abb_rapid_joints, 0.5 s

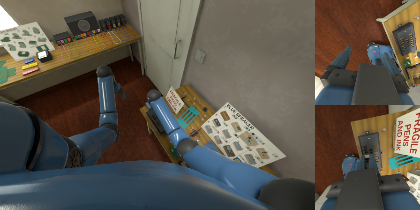R joints -39 24 73 -4 -84 -4, 523 115 979, 23 8 -97, 66 -74 9, 13. L joints 19 21 94 0 -114 -19, 521 368 1055, 0 0 -100, 0 -100 0, 94. Torso joints 845. Base. Camera 97 12 1755, 50 9 -86, 17 -98 0
T_ROB_R: MoveAbsJ [-38.6,24.1,73.1,-4.5,-84.1,-3.8], vmax, fine, tool0;
T_ROB_R: g_MoveTo 13.2;
T_ROB_L: MoveAbsJ [19.1,20.5,93.6,0.0,-114.2,-19.1], vmax, fine, tool0;
T_ROB_L: g_MoveTo 94.0;
Set_torso [845.0];
Set_base [0.0,0.0,0.0];

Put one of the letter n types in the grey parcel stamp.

T_ROB_R: MoveAbsJ [-38.5,24.1,73.9,-4.4,-84.9,-3.9], vmax, fine, tool0;
T_ROB_R: g_MoveTo 11.4;
T_ROB_L: MoveAbsJ [19.0,20.8,93.9,0.0,-114.8,-19.0], vmax, fine, tool0;
Set_torso [829.1];
